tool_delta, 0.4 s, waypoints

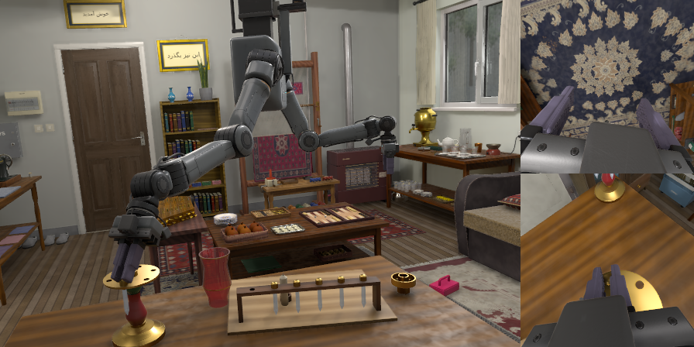R -299 328 798, -18 73 -66, -97 0 26, 13. L 560 345 1880, 0 100 0, -13 0 -99, 94. Base. Camera 1340, -1 17 99, 100 6 0

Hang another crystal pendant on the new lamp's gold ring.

R500500500500500500514 L500500500 B500500500
